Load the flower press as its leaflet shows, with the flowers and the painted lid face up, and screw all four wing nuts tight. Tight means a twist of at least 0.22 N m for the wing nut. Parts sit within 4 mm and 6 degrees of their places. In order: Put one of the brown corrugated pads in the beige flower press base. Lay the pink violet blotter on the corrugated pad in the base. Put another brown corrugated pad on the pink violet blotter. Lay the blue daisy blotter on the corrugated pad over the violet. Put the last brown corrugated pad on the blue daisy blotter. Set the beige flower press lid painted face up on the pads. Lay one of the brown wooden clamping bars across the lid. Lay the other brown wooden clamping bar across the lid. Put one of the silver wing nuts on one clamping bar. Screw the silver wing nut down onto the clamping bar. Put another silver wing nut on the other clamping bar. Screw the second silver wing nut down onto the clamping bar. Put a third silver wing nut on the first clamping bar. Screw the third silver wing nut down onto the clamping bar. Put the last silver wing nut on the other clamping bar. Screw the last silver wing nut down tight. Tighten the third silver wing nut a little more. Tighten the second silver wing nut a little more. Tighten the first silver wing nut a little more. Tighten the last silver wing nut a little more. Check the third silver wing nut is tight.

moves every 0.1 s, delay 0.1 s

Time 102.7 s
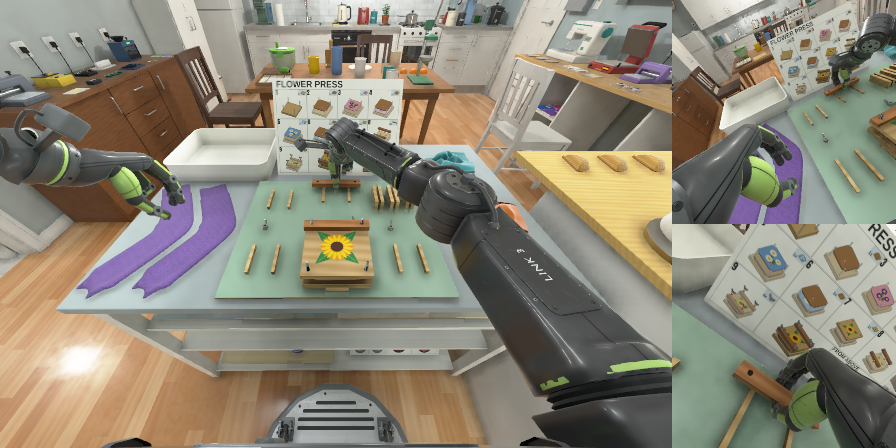C546 R498607399499600500499500600020t515528624i524562626m507562625r490540563l479540556e545559312 L424573327526597500500500400024t515472624i524433625m506433625r490460567l478461560e368555246 E500546

R501452498l501501498
R501448494m500493497r500500497l500501498e500471499
R500461482
R501478471r500501497l500500498
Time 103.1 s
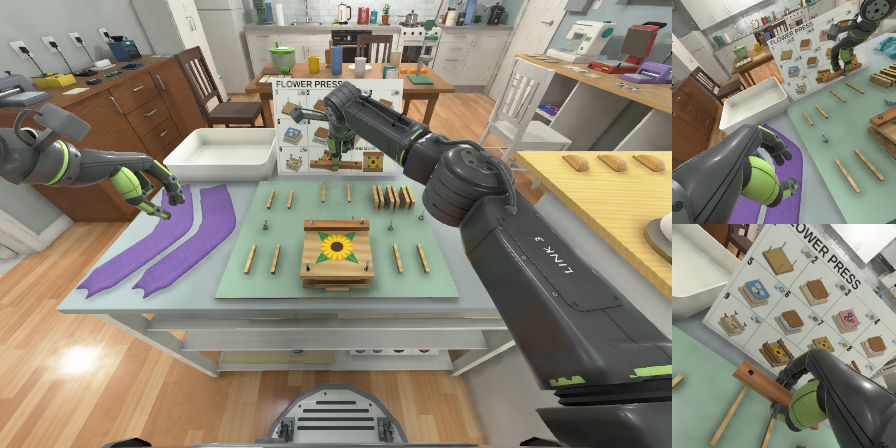C546 R498587396499600500499500600019t515527625i524562626m507561626r490540559l479541554e549548312 L424573327526597500500500400024t515472624i524433625m506433625r490460567l478461560e368555246 E500546

R503488466
R503492458i499494498r500501498l500501498
R501496448e535493497
R500498441
